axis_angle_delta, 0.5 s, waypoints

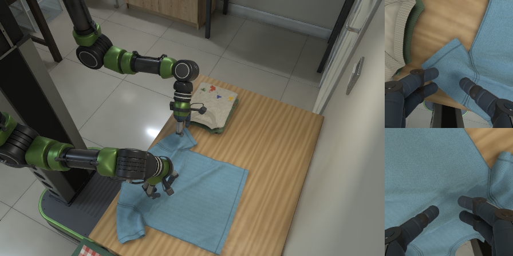R 521 -64 881, -1 0 -100, -50 -86 1, 26, tips 0 -22 145, 12 21 146, -12 21 146. L 465 192 858, 1 -3 -100, 23 -97 3, 29, tips 0 23 146, 12 -22 147, -12 -22 147. Base. Camera 806 -412 1805, -26 53 -81, 90 44 -1

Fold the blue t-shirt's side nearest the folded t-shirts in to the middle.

right position: 1.4 3.6 0.1; rotation: 0.82 -0.51 0.25 0.3; gripper: 2.6; thumb: 0.0 0.0 0.0; index: 0.0 0.0 0.0; middle: 0.0 0.0 0.0
left position: 0.3 -0.2 0.3; rotation: 0.45 0.25 -0.86 3.7; gripper: 2.9; thumb: 0.0 0.0 0.0; index: 0.0 -0.1 0.0; middle: 0.0 -0.1 0.0
base: 0.0 0.0 0.0
